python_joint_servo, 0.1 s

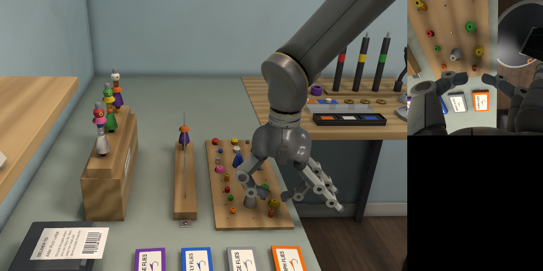R joints -69 37 -54 132 42 43 132, 422 135 49, 0 0 -100, -98 -18 0, 26, tips 0 -26 158, 30 124 157, 0 23 160, -30 125 157. Torso joints 734. Camera 370 827 538, 26 -85 -45, -95 -30 2
arm.servo_j([-1.198, 0.640, -0.942, 2.312, 0.742, 0.744, 2.304])
arm.gripper.move(0.026)
arm.move_thumb(0.000, -0.026, 0.158)
arm.move_index(0.030, 0.124, 0.157)
arm.move_middle(0.000, 0.023, 0.160)
arm.move_ring(-0.030, 0.125, 0.157)
torso.move(0.734)

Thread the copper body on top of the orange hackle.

arm.servo_j([-1.182, 0.651, -0.922, 2.311, 0.764, 0.733, 2.291])
arm.gripper.move(0.023)
arm.move_thumb(0.000, -0.023, 0.158)
arm.move_middle(0.000, 0.020, 0.160)
